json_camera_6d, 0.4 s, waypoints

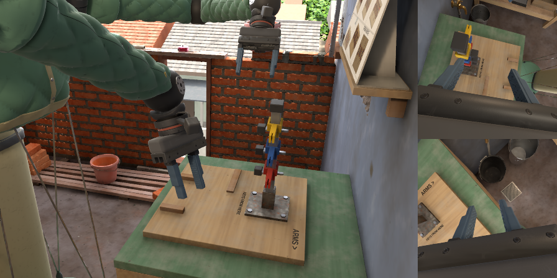R -38 101 764, 26 95 15, -69 30 -66, 42. L 126 -184 1003, -16 96 -21, -97 -11 22, 80. Camera 652, 1 -91 -42
{"right": {"position": [-0.038, 0.101, 0.764], "rotation": [0.677, -0.066, -0.733, -0.689, 0.296, -0.662], "gripper": 0.042}, "left": {"position": [0.126, -0.184, 1.003], "rotation": [-0.190, -0.241, -0.952, -0.968, -0.113, 0.222], "gripper": 0.080}}

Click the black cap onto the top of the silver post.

{"done": true}
